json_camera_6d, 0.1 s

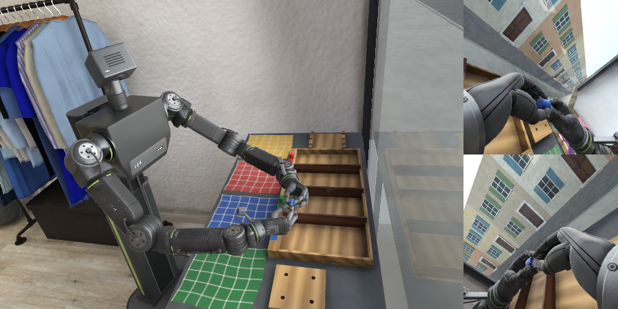R 179 168 1022, 50 -49 71, 85 14 -50, 2, tips 12 31 104, 20 46 105, 5 47 105, -8 35 51, -18 34 46. L 193 153 1044, -50 50 -71, -85 -14 50, 17, tips 13 -24 104, 20 -53 105, 5 -55 105, -8 -34 49, -18 -34 44. Base. Camera 844, -15 -86 -49
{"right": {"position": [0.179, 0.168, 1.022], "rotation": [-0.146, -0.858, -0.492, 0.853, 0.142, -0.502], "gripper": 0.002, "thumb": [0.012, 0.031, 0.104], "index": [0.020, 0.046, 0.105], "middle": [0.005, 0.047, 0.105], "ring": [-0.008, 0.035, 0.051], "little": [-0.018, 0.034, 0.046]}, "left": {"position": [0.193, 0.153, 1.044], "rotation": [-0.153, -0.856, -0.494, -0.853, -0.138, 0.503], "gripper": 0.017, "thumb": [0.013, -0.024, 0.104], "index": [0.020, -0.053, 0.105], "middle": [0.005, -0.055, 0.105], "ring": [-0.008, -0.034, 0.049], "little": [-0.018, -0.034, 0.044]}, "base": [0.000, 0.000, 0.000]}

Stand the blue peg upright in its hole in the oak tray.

{"right": {"position": [0.179, 0.168, 1.022], "rotation": [-0.146, -0.858, -0.492, 0.853, 0.142, -0.502], "gripper": 0.001, "thumb": [0.012, 0.031, 0.104], "index": [0.020, 0.046, 0.105], "middle": [0.005, 0.047, 0.105], "ring": [-0.008, 0.035, 0.051], "little": [-0.018, 0.034, 0.046]}, "left": {"position": [0.193, 0.153, 1.044], "rotation": [-0.152, -0.856, -0.494, -0.853, -0.138, 0.503], "gripper": 0.002, "thumb": [0.013, -0.029, 0.102], "index": [0.019, -0.049, 0.104], "middle": [0.005, -0.053, 0.104], "ring": [-0.009, -0.035, 0.048], "little": [-0.018, -0.035, 0.044]}, "base": [0.000, 0.000, 0.000]}
